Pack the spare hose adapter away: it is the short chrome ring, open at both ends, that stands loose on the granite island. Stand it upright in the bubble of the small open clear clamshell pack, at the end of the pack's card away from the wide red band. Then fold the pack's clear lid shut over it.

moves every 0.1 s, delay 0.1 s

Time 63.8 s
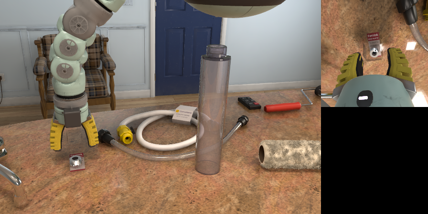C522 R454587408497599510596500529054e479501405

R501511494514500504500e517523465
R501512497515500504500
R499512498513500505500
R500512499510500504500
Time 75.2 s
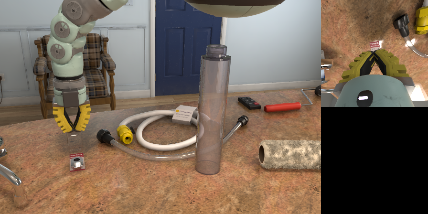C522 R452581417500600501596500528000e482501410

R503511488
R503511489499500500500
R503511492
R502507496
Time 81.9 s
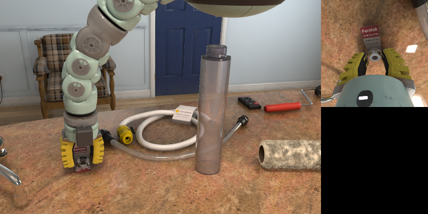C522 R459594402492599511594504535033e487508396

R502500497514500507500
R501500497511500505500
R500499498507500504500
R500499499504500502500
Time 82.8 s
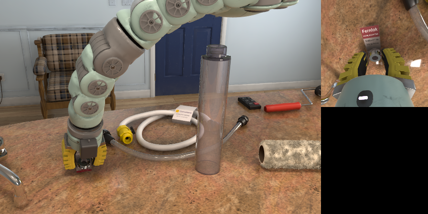C522 R460593401482593531593506536033e497513382

R497500501503502494500
R496500500503503492500
R497499499503503491500
R498499499502502492500
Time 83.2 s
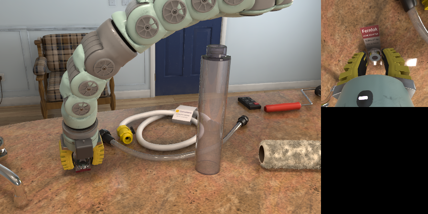C522 R459593401490593534594498533033e494516382

R499499499501502494500
R500500500
hold
R500499499
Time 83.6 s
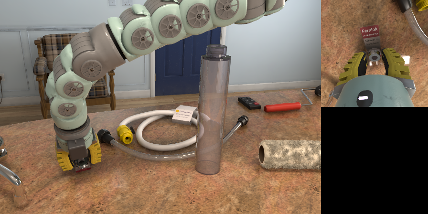C522 R459593401499593536595489531033e492519383

hold
hold
hold
R500501503494498504500e502491503
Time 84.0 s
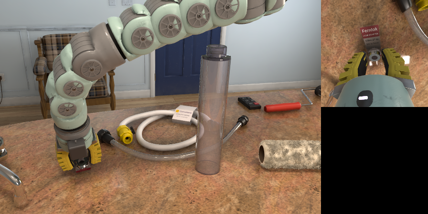C522 R459593401499593536595489531033e492519383

R501502504488497507500
R503503505484498504500
R501502504483499499500
R498501506483500495500
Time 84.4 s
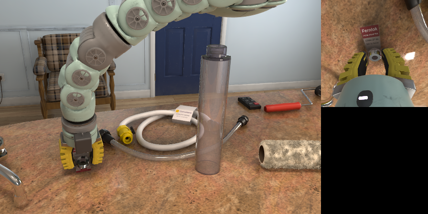C522 R459594402493598520594500534033e492513387

R497501505483500493500
R497502507483500493500
R498502506484500494500
R499502504487500495500
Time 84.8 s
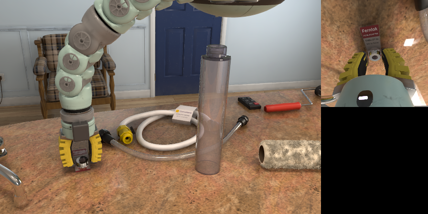C522 R458594404502600496594500534033e484510401

R500502502489500496500
hold
hold
hold
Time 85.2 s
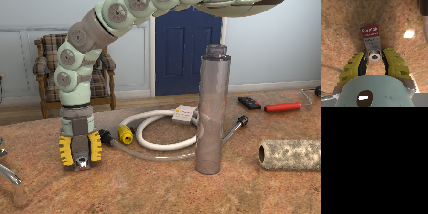C522 R458595405506598484594500534033e483513409

hold
R500501500
R500502500501500500500
R500504500503500501500
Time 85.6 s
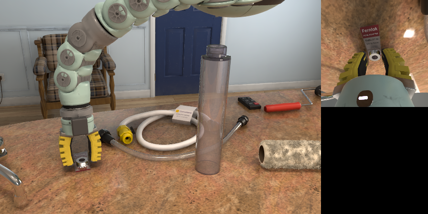C522 R458595405506598484594500534033e483513409

R501505499504500502500
R500499500499500500500
R500497501498500499500
hold
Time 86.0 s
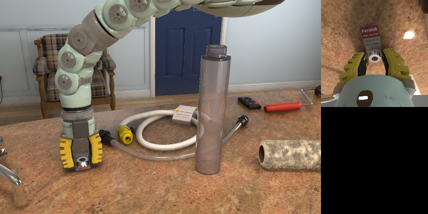C522 R458596405505599485594500534033e483514408

hold
hold
hold
R500501499502500501500
R500502499
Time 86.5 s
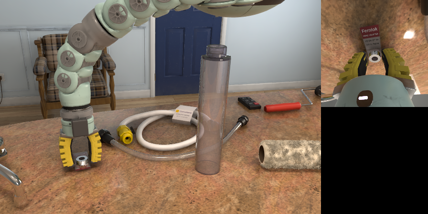C522 R458596405505599485594500534033e483513408

R500503499503500501500
R500503500504500502500
R500503499505500502500
R500503499504500502500
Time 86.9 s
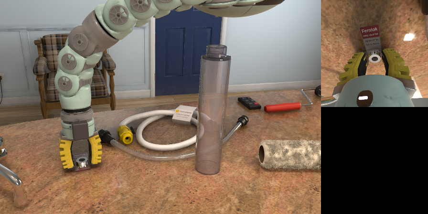C522 R458597405504599490594500534033e484514406

R500503499503500501500
R500504499501500500505
hold
R500501500500500500500
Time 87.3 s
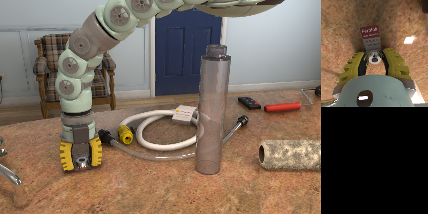C522 R458598405502600494594500534033e484514404

hold
hold
hold
hold
R500500500
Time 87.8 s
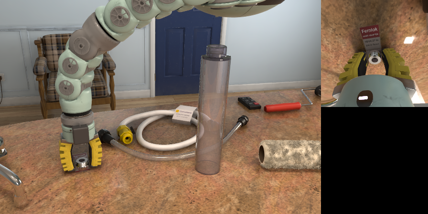C522 R458598405502600494594500534033e484514404

hold
hold
hold
R500500500500500500525
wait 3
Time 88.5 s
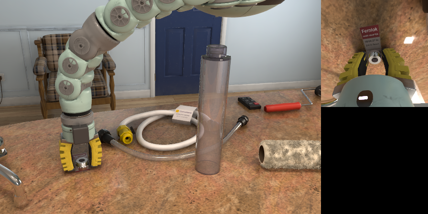C522 R458598405502600494594500534032e484514404

hold
hold
hold
hold
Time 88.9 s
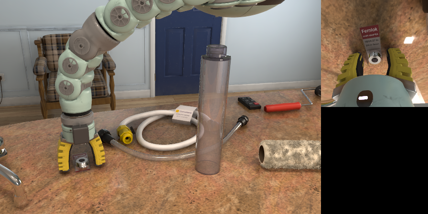C522 R458598405502600494594500534056e484514404

R500497500
R500490501
R500479501
R500467500
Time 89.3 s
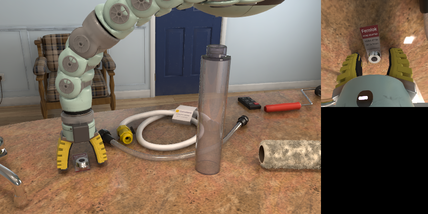C522 R458596405502600494594500534058e484512404

R500461499e504465499
R500461499e509470497
R502468500
R501477500
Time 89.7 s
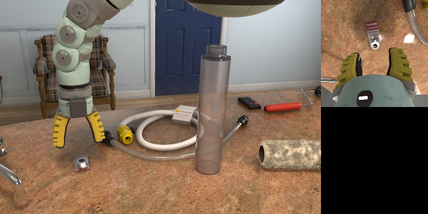C522 R458581405502600494594501534058e485498404

R500486500
R500493501
hold
hold
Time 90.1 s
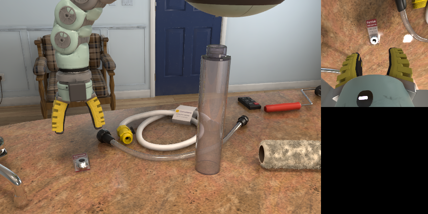C522 R458574404502600494594500534058e487493404

hold
R500500500
hold
hold
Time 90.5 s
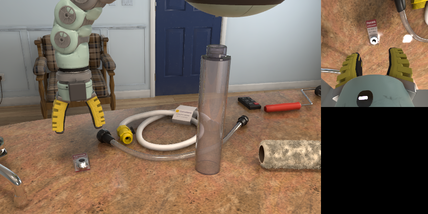C522 R458574405502600494594500534058e487493404

hold
hold
hold
hold
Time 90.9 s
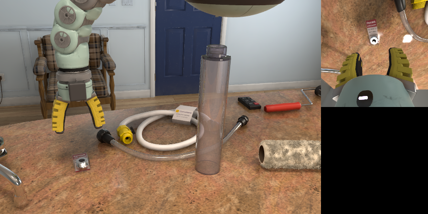C522 R458574405502600494594500534058e487493404

done
